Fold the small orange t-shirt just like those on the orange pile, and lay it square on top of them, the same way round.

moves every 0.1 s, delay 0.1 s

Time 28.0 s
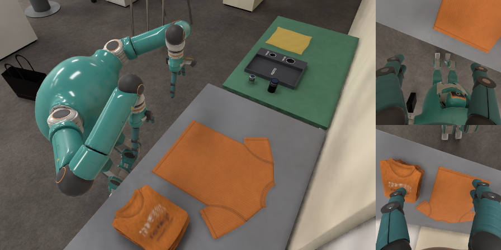C551 R459676379501600499523501597126t500425646i512574647m488574647e422653324 L487681454501600500477500403126t500575645i512426647m488426647e488657520

hold
B504502495
B514507483
B528513466
B541518452
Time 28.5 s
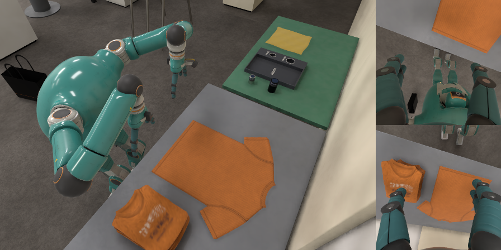C551 R459676377501600499526500596126t500425646i512574647m488574647e422653324 L490680451501600500474500404126t500575645i512426647m488426647e492657519

B550521441
B554523436
B554522436
B549521442
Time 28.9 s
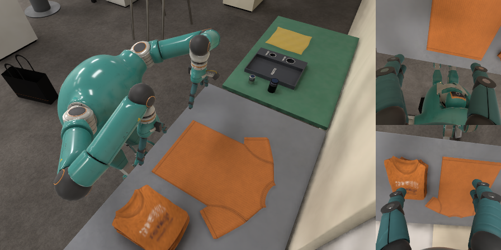C551 R469676367501600499543501590126t500425646i512574647m488574647e422653321 L512681434501600500457500410126t500575645i512426647m488426647e523657502

B540517452
B527512466
B513506483
hold
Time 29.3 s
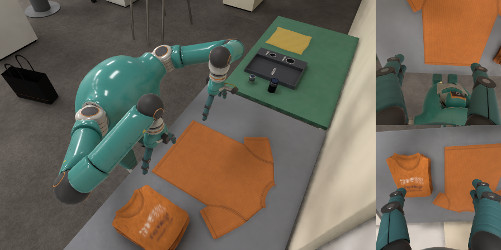C551 R474677358500600499554501584126t500425646i512574647m488574647e421653319 L526681419500600500446500416126t500575645i512426647m488426647e547657483

hold
hold
hold
hold
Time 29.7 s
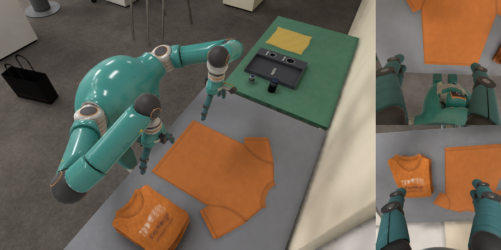C551 R473676358500600499554501584126t500425646i512574647m488574647e421653319 L525680420501600499446500416126t500575645i512426647m488426647e548657482

hold
hold
hold
hold
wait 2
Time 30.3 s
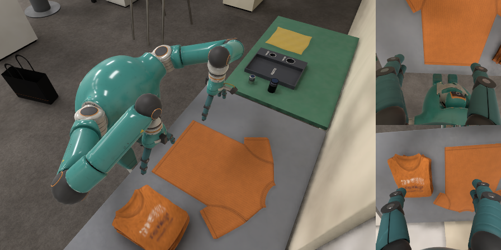C551 R473676358500600499554501584126t500425646i512574647m488574647e421653319 L525681420500600499446500416126t500575645i512426647m488426647e548657482

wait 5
R506501495501503500500t500506500i500494500m500494500 L495501496500503500500t500494500i500506500m500506500e498494498
R511501490502507500500t500512500i500488500m500488500e498497501 L489503492500507500500t500488500i500512500m500512500e497489496
R515502487503509500500t500511500i500489500m500489500e497493502 L486504489500509500500t500488500i500512500m500512500e495487494
R516503486503510500500t500509499i500490499m500490499e497493502 L485505488500509500500t500490500i500511500m500511500e495489492
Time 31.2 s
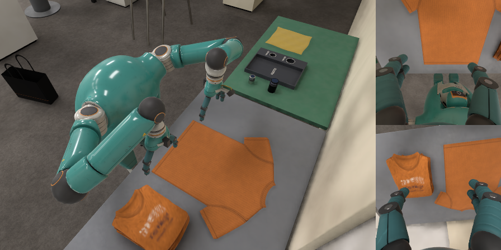C551 R476677355500600501560499580114t500434646i512565647m488565647e421653319 L522681417501600500440500420115t500567646i512435647m488435647e547654481

R517504486503511500500t500507500i500489500m500489500e499494502 L483506488500510500500t500493500i500511500m500511500e495489491
R518505485503512500500t500506500i500489500m500489500e500494502 L482507487500511500500t500495500i500511500m500511500e494489490
R519507483503513500500t500506500i500488500m500488500e501496502 L481508486500512500500t500495500i500511500m500511500e494489488
R520508482503514499500t500507500i500489500m500489500e504500501 L481510485500513501500t500494500i500511500m500511500e494492486
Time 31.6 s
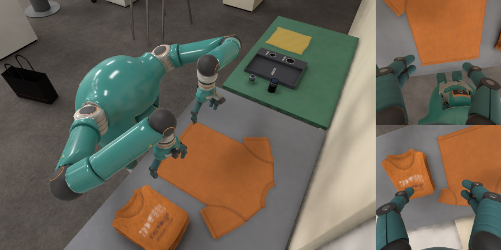C551 R484679349500600506572496569093t500442646i512552647m488552647e420650320 L515684412501600500429500430093t500558646i512448647m488448647e545649477

R521510482504514499500t500507500i500489500m500489500e507504500 L480511484499514501500t500492500i500511500m500511500e494496483
R522512482504515500500t500508500i500488500m500488500e507507499 L479513484499514500500t500492500i500511500m500511500
R522514482504516500500t500508500i500488500m500488500e508508499 L479514484500515500500t500491500i500512500m500512500
R521515482504516500500t500509500i500488500m500488500e510506500 L478515484500516500500t500491500i500512500m500512500
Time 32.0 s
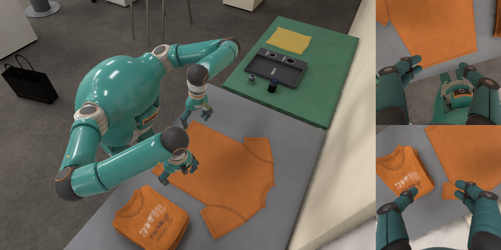C551 R492683343502599511584493554074t500450646i512541647m488541647e423651320 L507688406501600499417500444074t500550646i512459647m488459647e542648470

R521517482504517500500t500509500i500494500m500494500 L478517484500516501500t500491500i500511500m500511500
R521518482505517499500t500509500i500495500m500495500 L478518484500516501500t500491500i500506500m500506500
R521520483505517499500t500512500i500496500m500496500 L479519484499516500500t500489500i500504500m500504500
R520521483505518500500t500512500 L478520484499517500500t500488500
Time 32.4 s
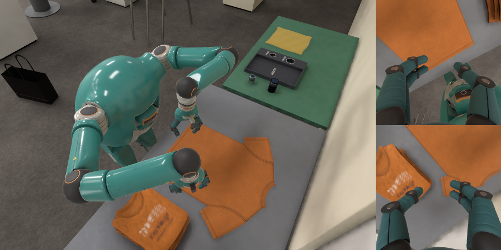C551 R502691334506598518595489528052t500462646i512530647m488530647e427655320 L497697398500600500405500468050t500538646i512472647m488472647e540652459

R518521484505518500500t500506499i500493499m500493499 L479521485500517500500t500494498i500506498m500506498
R517523484504518500500t500503500i500499500m500499500 L480521485500517500500t500497500i500501500m500501500
R517524485504517500500t500502500 L480521486500517500500t500498500
R516523487505517500500 L481522486500516501500
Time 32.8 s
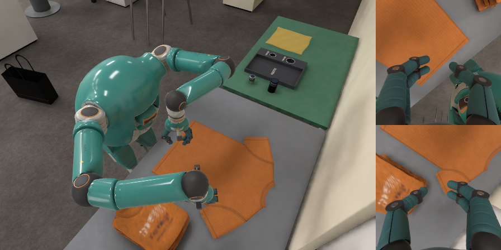C551 R510700327511597523599489501038t500470646i512526647m488526647e431660319 L488706391501600500400501493038t500530645i512475646m488475646e536657449

R514523488505517500500 L482522487499516501500
R513523489505516500500 L483522488499516500500i500499500m500499500
R513524489505514500500 L483522489500515500500
R512525490505512501500 L484521489500514500500
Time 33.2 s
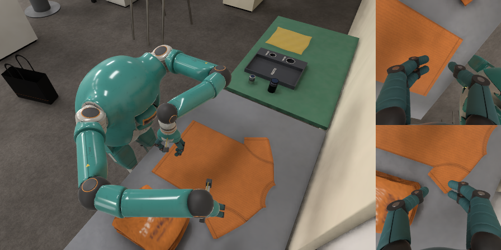C551 R515709323515595527597490479038t500472646i512527647m488527647e434665319 L481714387500600500401500514038t500528646i512474647m488474647e531663442

R510527491505511501500 L486522490500513500500
R509528492505510501500 L488523491499513500500
R508528493504509501500 L488523492499512501500
R507527494504509501500 L489522493500511500500
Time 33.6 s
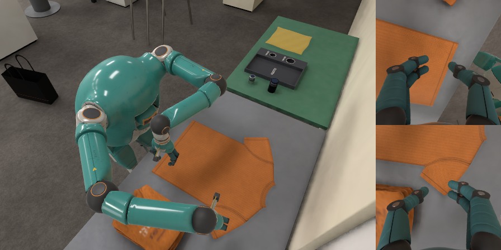C551 R520722319519593532592495461038t500472646i512527647m488527647e437672320 L474725382500600500407500536038t500528646i512473647m488473647e527669436

R506526494504508501500 L491521494500510500500
R505525495504508501500 L492519494500509500500
R505523496503507500500 L493518495499508500500
R504519497503506500500 L493516496499507500500
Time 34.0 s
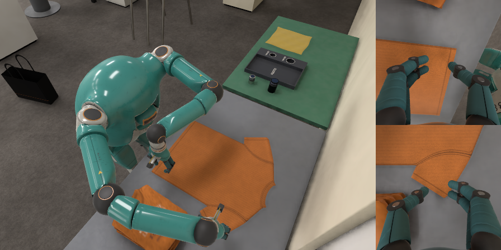C551 R523733317521591535587499450038t500472646i512527647m488527647e440678320 L470734379500600500413500549038t500528646i512473647m488473647e524674432

R502511498 L496509498500504500500
hold
hold
hold
R500502501497501502500 L500502500
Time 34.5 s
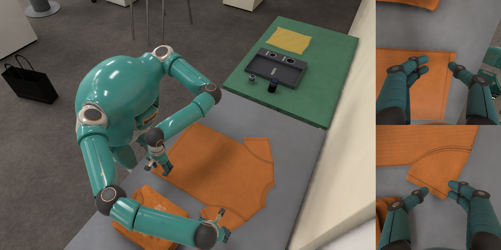C551 R524737316523591536584500446038t500472646i512527647m488527647e440681321 L469737378500600500416500554038t500528646i512473647m488473647e522676430

R500503502494502505500e502492502 L500504501
R501504504491503507500 L499505502
R502504505490504507500 L499505502
R501506506489504508500 L499506502
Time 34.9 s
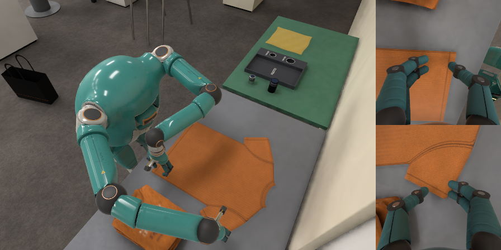C551 R524738316518594528583501444038t500472646i512527647m488527647e442679321 L469738378500600500415500553038t500528646i512473647m488473647e522677431

R501506505488505509500 L499506502
R501506505488505509500 L499506502
R501506505489504508500 L499506501500500501500
R501505504491503507500 L499505501
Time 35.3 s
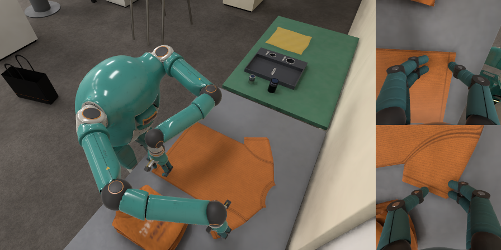C551 R524741318509599513579501439038t500472646i512527647m488527647e446676324 L468740379500600500415500553038t500528646i512473647m488473647e522679431

R501505504493503506500 L500504501
L500502501
L500501500
hold
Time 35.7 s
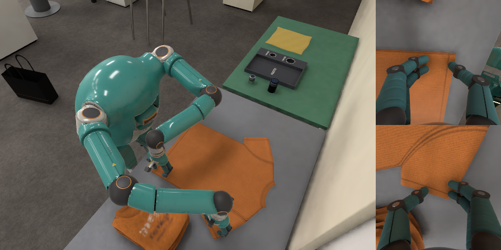C551 R525743320500600500576500435038t500472646i512527647m488527647e451675326 L468742380499600500415499553038t500528646i512473647m488473647e523680431

hold
hold
R500501500 L500501500
R499503500
R500504500 L500502500
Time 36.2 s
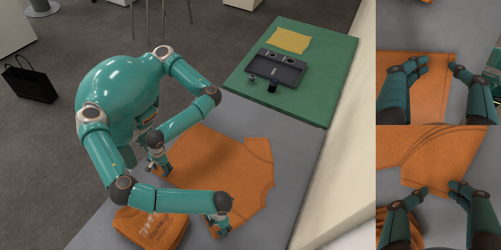C551 R524743319500600500576500435038t500472646i512527647m488527647e451675326 L468743380500600500415500553038t500528646i512473647m488473647e523680431

R500503500
R500503500 L500501500
R500503500 L500501500
R500503500 L500502500
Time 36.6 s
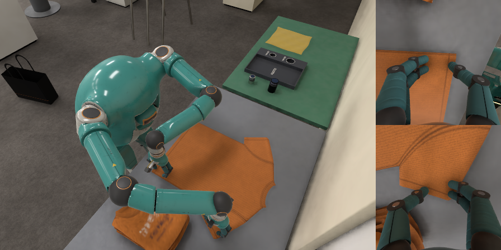C551 R524744319500600500576500435038t500472646i512527647m488527647e451676326 L468743380500600500415500553038t500528646i512473647m488473647e523680431

R500503500
R500504500 L500501500
R500504500 L500501500
hold
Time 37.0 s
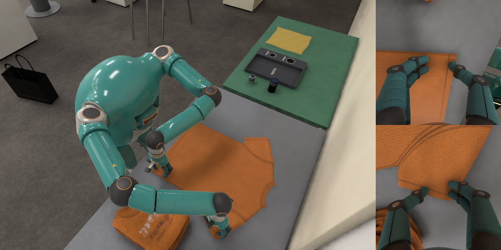C551 R524745319500600500576500435038t500472646i512527647m488527647e451677326 L468744380500600500415500553038t500528646i512473647m488473647e523680431

hold
hold
Ri500501500m500501500 L500501500499500499500
L500503500
L500503500499500499500
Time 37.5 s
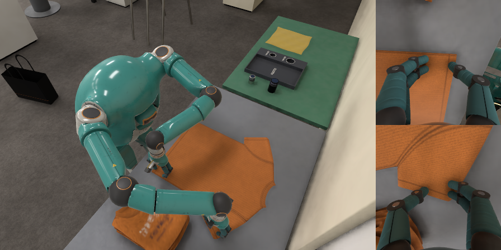C551 R524745319500600500576500435038t500472646i512526647m488526647e451677326 L468744380500600499415500553038t500528646i512473647m488473647e523681431

L500503500499500498500
Rt500500499
L500502500
hold
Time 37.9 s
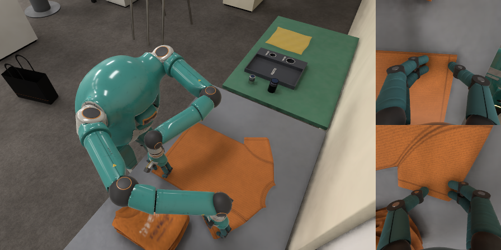C551 R524745319500600500576500435038t500472646i512527646m488527646e451677326 L468745380502600498416503554038t500528646i512473647m488473647e522680431

hold
L501503499
Rt500500501m500502501
Ri500502501
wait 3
Rt500503500i500498500m500498500 Lt500498499i500502499m500502499
R500504500t500508498i500494499m500494499 L502503499t500493498i500506498m500506498
Rt500516495i500488497m500488497 Lt500486496i500511497m500511497
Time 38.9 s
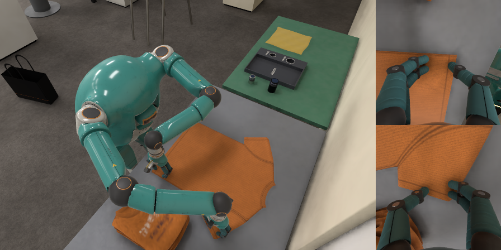C551 R524745319500600500576500435036t500473646i512526647m488526647e450677326 L468745380502600498416503554036t500527645i512474646m488474646e522681431

Rt500522492i500482495m500482495 L503502498t500479492i500516495m500517495
Rt500521491i500482494m500483494 L503501498t500477491i500518494m500519494
Rt500512496i500488497m500488497 L502501499t500484494i500514496m500515496
R500502500t500504501i500495500m500495500 L502501499t500492498i500509498
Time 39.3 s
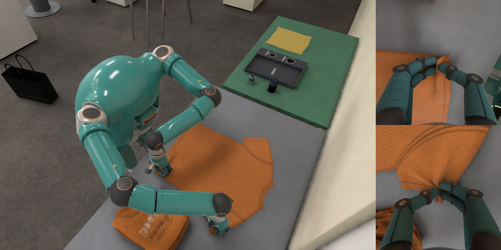C551 R524746319500600500576500435000t500494638i512509642m488510642e451677326 L469746379502600498416503553000t500505638i512490641m488490642e522681431

R500503500t500499503i500500502m500499502 L502502499t500498501i500505500m500504500
R500503500i500500501m500499501 L502502499t500499502i500504501m500502501
R500504500t500498502i500501501m500500501 L502502499t500501502i500502501m500501501
Rt500498502i500501501m500500501 L502502498t500499501i500503500
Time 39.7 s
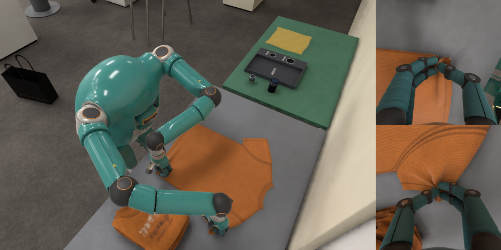C551 R524746319500600500576500435000t500494641i512508643m488509643e451677326 L470746379502600498416503553000t500506640i512492644m488492643e523681431

Rt500497503i500502502m500501502 L502502498t500499501i500502500m500501501
Rt500501500i500498500m500498500 L502502498t500496500i500504499m500503500
Rt500505498i500495499m500495499 L503503498
Rt500511495i500490497m500490497 L503503498t500490496i500510497m500509497
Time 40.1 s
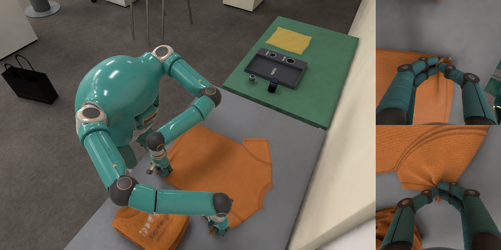C551 R524746319500600500576500435000t500494642i512508644m488508644e451677326 L470746378502600498416503554000t500506642i512492644m488493644e523681431

Rt500511495i500491497 L503502499t500490495i500510496
Rt500516491i500487494m500486494 L503502499t500484491i500515493m500514494
Rt500518490i500486493m500485493 L503503498t500482490i500516492m500515493
hold
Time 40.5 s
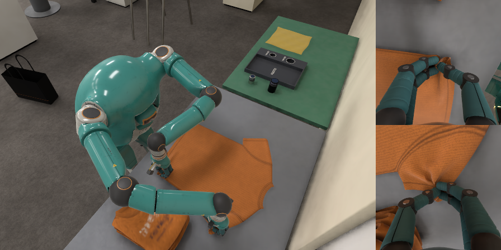C551 R524746319500600500576500435000t500496641i512504643m488507644e451677326 L471746378502600498416503554000t500506642i512493645m488494644e523681431

R499504500m500485493
Ri500489495 Li500517492
Rt500515491m500484493 L501502500
hold
hold
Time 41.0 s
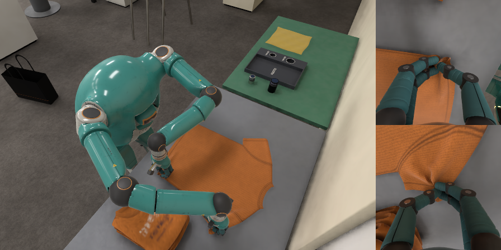C551 R524746319500600500576500435000t500498641i512502643m488506644e451677326 L471746378502600498416503553000t500505642i512493645m488495644e523681431

Rt500516491
Ri500490495m500484492
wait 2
Ri500489494m500483492
hold
R500503500 L501500500
R500499500 L501497500501500501500
R500495501500500501500 L501494501501500502500
R500490502t500516490i500489494 L501492501
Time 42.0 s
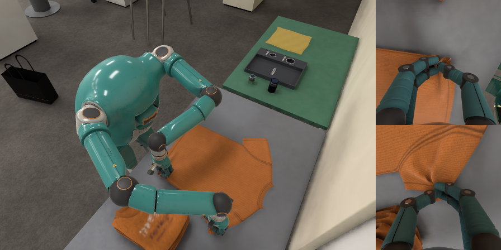C551 R524746319500600500576500435000t500499641i512501643m488506645e451677326 L471746378502600498416503553000t500505642i512493645m488495644e523681431

R501487503500499500500m500484492 L502491502499500502500t500482489
R502486503i500488494 L502491503497500503500
R504487504500499500500i500487494 L502492503495500504500
R504487506500498500500t500514492 L502494503495500504500
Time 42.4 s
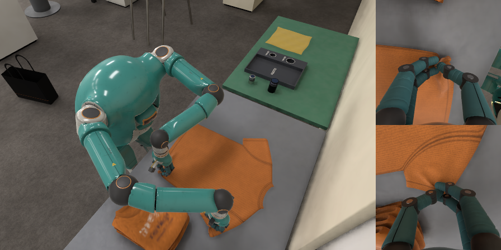C551 R525741320500600500577500436000t500502640i512501643m488496641e451675326 L472742378499600498415500553000t500505642i512493645m488495644e526680434

R503490506 L502496503496500503500
R502495503i500486493
Rt500514491m500492496
Ri500485493
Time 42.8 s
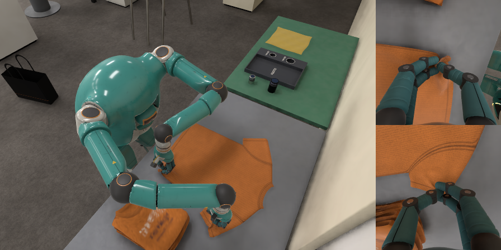C551 R526736323500600500578500437000t500502640i512502643m488496641e452673327 L473740379494599491416500554000t500505642i512493645m488495644e529680437

R500500500t500511494i500488495m500494498 L500500500
Rt500507496i500491497m500498500
Rt500493504i500506503m500511505
Rt500465511i500524508m500539512
Rt500441509i500561506m500562509
Rt500430505i500567501m500571505
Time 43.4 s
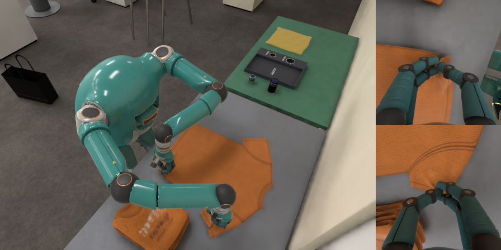C551 R526736322500600500578500437000t500499643i512507647m488500645e452673327 L473740379494599491415500553000t500505642i512493645m488495644e529680437

Rt500456497i500549495m500546495
Rt500475493m500525493
Rt500486495i500508496
hold
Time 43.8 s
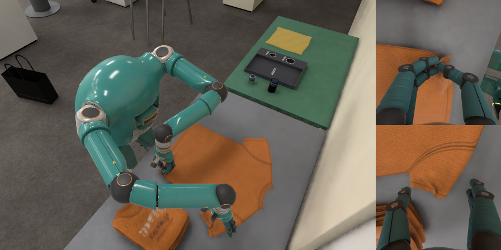C551 R526736322500600500578500437122t500432648i512572649m488569649e452673327 L473740379494599491415500553000t500505642i512493645m488495644e529680437

Rt500503499i500496499m500496499
R499501500500501500500t500512499i500489499m500489499
Rt500512500i500489499m500489499
R499502500500501500500t500511499i500490499m500491499
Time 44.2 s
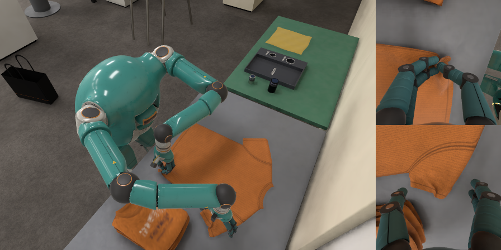C551 R526737322500600500577500437121t500430646i512568648m488568648e452673327 L473740379494599491415500553000t500505642i512493645m488495644e529680437

R499502500500502500500t500508500i500489500m500490500
R499502500500502500500t500506500i500488500m500489500
R499502500500502500500t500505500i500488500m500489500
R498503500500502500500t500506500i500489500m500489500
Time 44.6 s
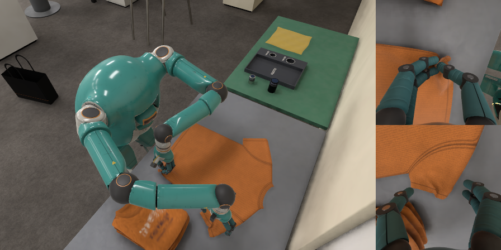C551 R526737322500600500576500435096t500442646i512554647m488555647e451673327 L473740379494599491415500553000t500505642i512493645m488495644e529680437

R498503500500502500500t500507500i500488500m500489500
R498502500500503500500t500508500i500488500m500489500
R498502500500503500500t500509500i500489500m500488500
R498503500500503500500t500509500i500495500m500495500
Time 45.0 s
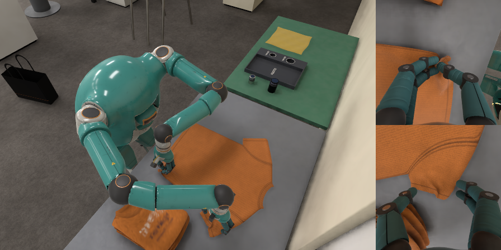C551 R525738323500600500574500433078t500448646i512542647m488544647e451674326 L473740379494599491415500553000t500505642i512493645m488495644e529680437

R498503500500503500500t500509500i500496500m500495500
R498503500500503500500t500509500m500497500
R498503500t500501500m500498500
R498503500500502500500t500508499i500491499m500491499
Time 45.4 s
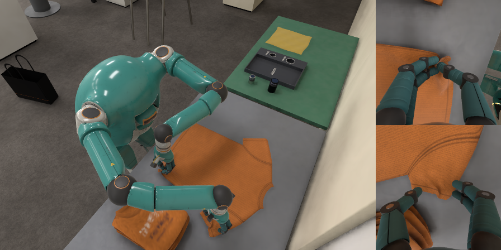C551 R524740322500600500570500429058t500460646i512534647m488535647e450674326 L473740379494599491415500553000t500505642i512493645m488495644e529680437

R498503500500503500500t500504500i500499500m500499500
R498503500500503500500t500509499i500495499m500494499
R498503500500503500500t500501500i500503500m500503500
R499503500500503500500
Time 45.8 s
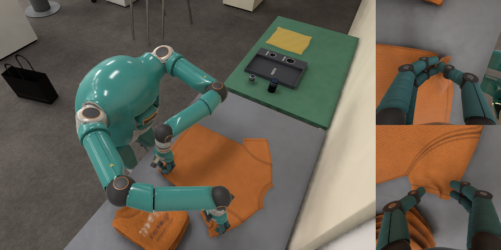C551 R523741322500600500568500426047t500466645i512530646m488531647e449675325 L473740379494599491415500553000t500505642i512493645m488495644e529680437

R499503500500503500500
R498503500
R498503500500502500500
R499502500500502500500
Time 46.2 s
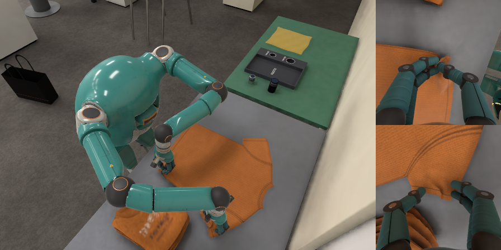C551 R523742322500600500565500424049t500466645i512532646m488533646e448675325 L473740379494599491415500553000t500505642i512493645m488495644e529680437

R499502500500502500500
R498502500500502500500
R498502500500502500500
hold
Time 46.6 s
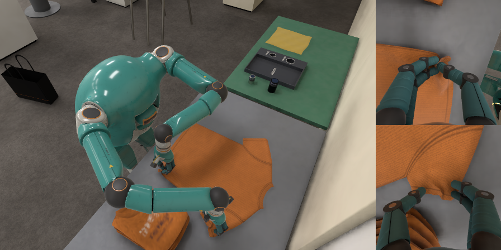C551 R522743323500600500562500422050t500466645i512532646m488533646e448676325 L473740379494599491415500553000t500505642i512493645m488495644e529680437

R499501500500501500500
hold
hold
hold
